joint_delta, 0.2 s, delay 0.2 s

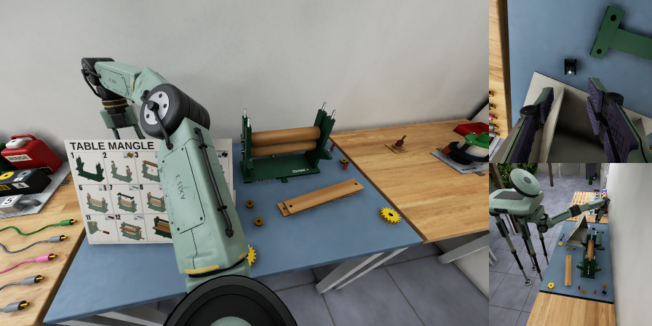R joints -5 119 -123 47 -38 100 28, 766 278 137, -25 -2 -97, 26 -97 -5, 44. Torso joints 600. Base. Camera 238 -15 515, 72 -13 -68, -18 -98 0

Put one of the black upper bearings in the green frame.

R530461547551447458531500 B500500500
